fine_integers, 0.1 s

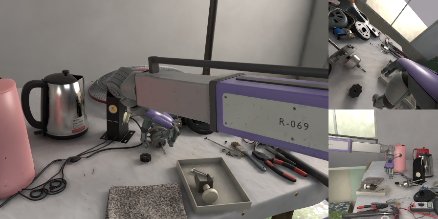R 699 71 84, -1 0 -100, -20 -98 0, 59, tips 15 11 122, 24 85 123, 7 84 122, -8 31 77, -18 32 69. Camera -46 466 560, 81 -44 -40, -46 -89 5
69865,7060,8420,31249,-3119,-105,5862,1483,1095,12159,2404,8493,12290,676,8422,12239,-826,3083,7731,-1831,3239,6925

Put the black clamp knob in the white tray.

73246,8635,7099,31307,-2837,-13,5881,1488,1088,12158,2396,8483,12239,672,8443,12241,-826,3087,7735,-1745,3196,7098
